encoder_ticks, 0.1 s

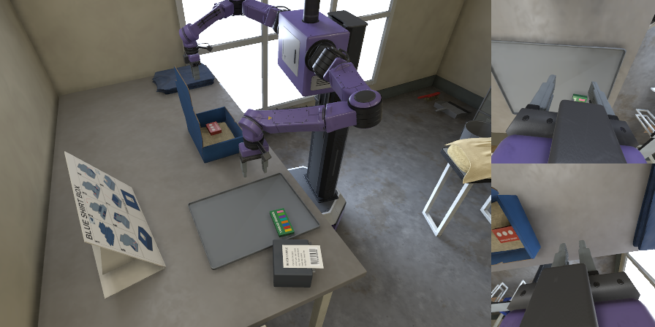R joints 110 56 63 99 -52 -95 58, 521 -287 197, 0 0 -100, 16 -99 0, 24. L joints 123 90 44 118 -68 -93 -32, 400 406 126, 0 0 -100, -100 -3 0, 66. Torso joints 758. Base. Camera 593 1207 894, -15 -73 -66, -97 24 -5
3302,2686,2769,3170,1458,972,2711,24,3447,3075,2546,3389,1269,986,1685,66,758,0,0,2048

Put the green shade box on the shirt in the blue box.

3302,2686,2769,3170,1458,972,2711,24,3452,3205,2549,3309,1231,950,1512,66,758,0,0,2048
